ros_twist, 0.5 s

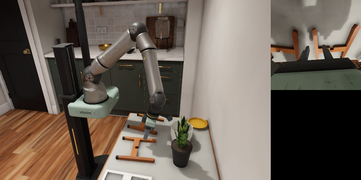R 396 -174 51, -26 -2 -96, 6 -100 0, 45. Base. Camera 537 -948 677, -22 88 -42, 97 22 -4

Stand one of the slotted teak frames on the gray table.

twist: {linear: {x: -0.018, y: -0.002, z: -0.063}, angular: {x: 0.00, y: 0.00, z: 0.00}}
gripper: {position: 0.045}
cmd_vel: {linear: {x: 0.000, y: 0.000}, angular: {z: 0.000}}
